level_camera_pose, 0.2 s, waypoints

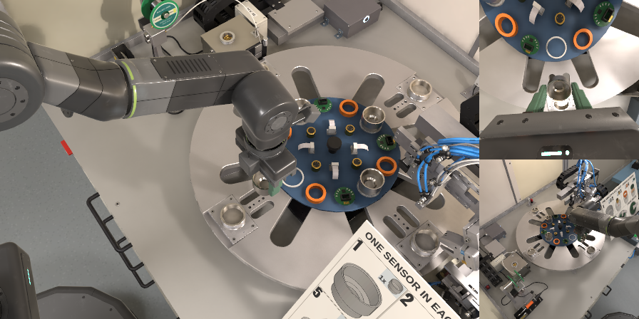R 24 799 430, 1 100 0, 59 0 -81, 46. Base. Camera 877, -2 86 51, 100 3 0
R506700358501600500559500419046 B500500500

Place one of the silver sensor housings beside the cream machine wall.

R496700350500600500559500419036
